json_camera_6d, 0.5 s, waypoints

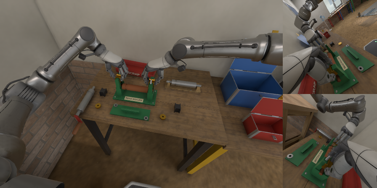R 53 -61 653, -8 66 75, -98 -18 6, 24, tips 15 31 134, 26 71 136, 6 71 135, -11 71 132. L -124 -89 673, 8 68 73, -97 -10 21, 24, tips 15 -30 134, 25 -70 135, 6 -70 135, -11 -69 132. Base. Head 9 47. Camera 571, 0 -67 -74
{"right": {"position": [0.053, -0.061, 0.653], "rotation": [-0.175, 0.726, -0.664, -0.981, -0.184, 0.058], "gripper": 0.024, "thumb": [0.015, 0.031, 0.134], "index": [0.026, 0.071, 0.136], "middle": [0.006, 0.071, 0.135], "ring": [-0.011, 0.071, 0.132]}, "left": {"position": [-0.124, -0.089, 0.673], "rotation": [-0.217, 0.723, -0.656, -0.973, -0.104, 0.206], "gripper": 0.024, "thumb": [0.015, -0.030, 0.134], "index": [0.025, -0.070, 0.135], "middle": [0.006, -0.070, 0.135], "ring": [-0.011, -0.069, 0.132]}, "base": [0.000, 0.000, 0.000], "head": [0.164, 0.828]}

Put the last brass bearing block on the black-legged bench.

{"right": {"position": [0.059, -0.112, 0.597], "rotation": [-0.175, 0.727, -0.664, -0.981, -0.183, 0.058], "gripper": 0.009, "thumb": [0.016, 0.049, 0.129], "index": [0.024, 0.059, 0.132], "middle": [0.006, 0.066, 0.133], "ring": [-0.011, 0.067, 0.131]}, "left": {"position": [-0.131, -0.143, 0.620], "rotation": [-0.217, 0.723, -0.656, -0.973, -0.104, 0.207], "gripper": 0.009, "thumb": [0.017, -0.049, 0.128], "index": [0.024, -0.060, 0.132], "middle": [0.006, -0.064, 0.133], "ring": [-0.011, -0.065, 0.130]}, "base": [0.000, 0.000, 0.000], "head": [0.164, 0.828]}
